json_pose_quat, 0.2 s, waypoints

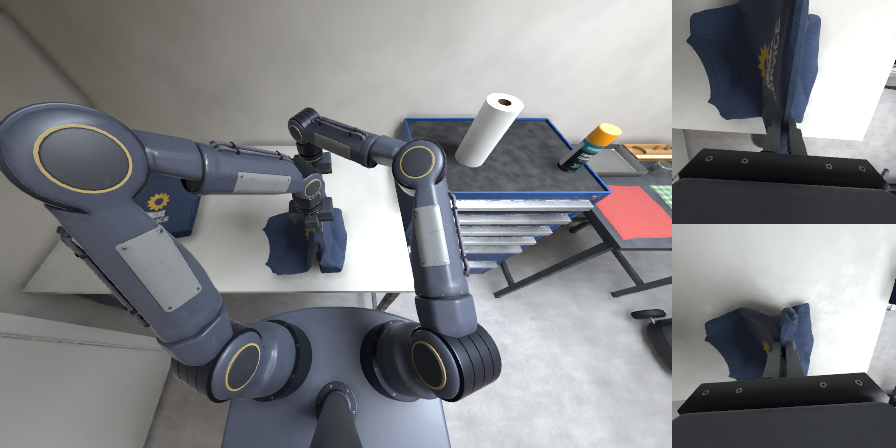R 561 67 1017, -1 -7 -100, 4 -100 7, 6. L 394 61 1017, 6 -8 -100, 4 -100 8, 9. Base. Head 0 57. Camera 44 7 1587, 54 0 -84, 0 -100 0
{"right": {"position": [0.561, 0.067, 1.017], "rotation": [0.037, 0.999, 0.021, -0.008], "gripper": 0.006}, "left": {"position": [0.394, 0.061, 1.017], "rotation": [0.039, 0.999, 0.022, 0.028], "gripper": 0.009}, "base": [0.000, 0.000, 0.000], "head": [0.000, 0.999]}

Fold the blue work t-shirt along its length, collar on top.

{"right": {"position": [0.561, 0.063, 1.017], "rotation": [0.035, 0.999, 0.020, -0.008], "gripper": 0.004}, "left": {"position": [0.394, 0.058, 1.017], "rotation": [0.035, 0.999, 0.022, 0.028], "gripper": 0.008}, "base": [-0.003, -0.038, 0.000]}
